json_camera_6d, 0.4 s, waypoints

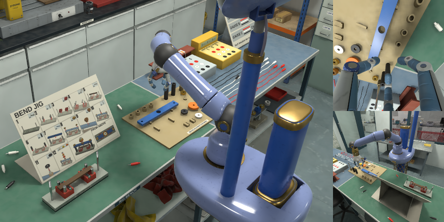R -27 -123 2051, -4 81 58, -63 -47 61, 47, tips 0 -31 147, 27 16 146, -27 15 147. Base. Camera 1218, 5 -81 -58
{"arm": {"position": [-0.027, -0.123, 2.051], "rotation": [-0.775, 0.343, -0.530, -0.630, -0.474, 0.615], "gripper": 0.047, "thumb": [0.000, -0.031, 0.147], "index": [0.027, 0.016, 0.146], "middle": [-0.027, 0.015, 0.147]}, "base": [0.000, 0.000, 0.000]}

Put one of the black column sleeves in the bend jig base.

{"arm": {"position": [0.031, -0.166, 2.154], "rotation": [-0.792, 0.333, -0.512, -0.609, -0.489, 0.625], "gripper": 0.047, "thumb": [0.000, -0.031, 0.147], "index": [0.027, 0.016, 0.146], "middle": [-0.027, 0.016, 0.147]}, "base": [0.000, 0.000, 0.000]}
